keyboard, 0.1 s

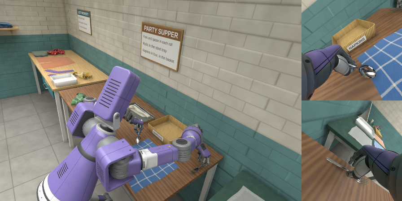R 400 892 884, -4 100 -4, 63 -1 -78, 24, tips 15 28 125, 24 66 125, 6 67 125, -10 40 66. L -30 866 1117, 4 100 -6, -83 0 -56, 0, tips 15 -42 123, 24 -50 125, 7 -51 124, -10 -44 55. Base. Camera 937, 3 46 89, 100 -7 0

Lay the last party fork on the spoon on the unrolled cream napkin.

R> f3 x1
